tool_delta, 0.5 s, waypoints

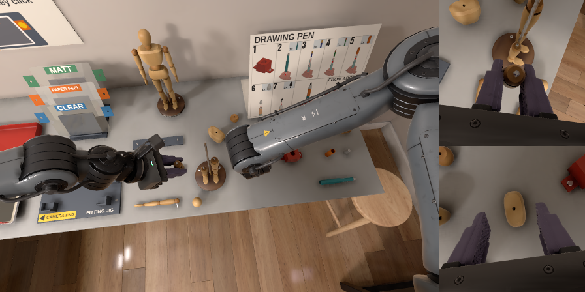R 115 654 238, 17 88 45, 93 0 -36, 58. L -111 563 158, 58 78 23, 37 0 -93, 24. Base. Camera 1529, 0 93 36, 100 0 0

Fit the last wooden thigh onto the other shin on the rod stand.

R499501505500500501500 L516507515499500502476 B500500500
